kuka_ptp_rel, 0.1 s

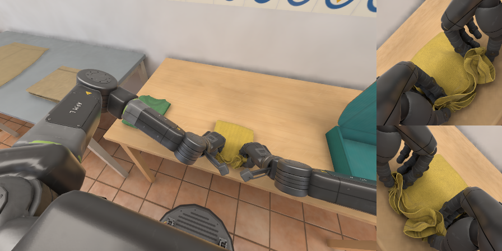R joints 73 50 -106 131 17 -57 81, 373 -97 20, 7 11 -99, 91 41 11, 9, tips 15 32 125, 22 56 126, 4 57 125, -13 59 121, -28 56 109. L joints 81 30 -113 126 17 -66 95, 373 9 21, 8 -11 -99, -90 41 -12, 10, tips 15 -33 125, 21 -55 126, 4 -60 125, -13 -56 122, -28 -56 109. Torso joints 285. Base. Head 18 51. Camera 85 24 567, 56 20 -80, 32 -95 -1

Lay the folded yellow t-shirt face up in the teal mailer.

R: PTP_REL {A1 0.13, A2 -0.09, A3 0.08, A4 -0.16, A5 0.27, A6 0.07, A7 -0.12}
R: GRIP(0.3)
R: SET_thumb({thumb_x -0.2, thumb_y 1.9, thumb_z -0.3})
R: SET_index({index_x -0.4, index_y 1.4, index_z 0.0})
R: SET_middle({middle_x -0.1, middle_y -2.2, middle_z -0.1})
R: SET_ring({ring_x 0.0, ring_y -1.3, ring_z 0.0})
R: SET_little({little_x -0.2, little_y -1.6, little_z 0.0})
L: PTP_REL {A1 0.04, A2 -0.06, A3 0.07, A4 -0.20, A5 0.14, A6 0.14, A7 -0.10}
L: GRIP(0.0)
L: SET_index({index_x 0.2, index_y 1.5, index_z -0.5})
L: SET_middle({middle_x 0.0, middle_y 1.3, middle_z 0.4})
L: SET_ring({ring_x 0.0, ring_y 1.6, ring_z 0.0})
L: SET_little({little_x -0.2, little_y 1.6, little_z 0.0})
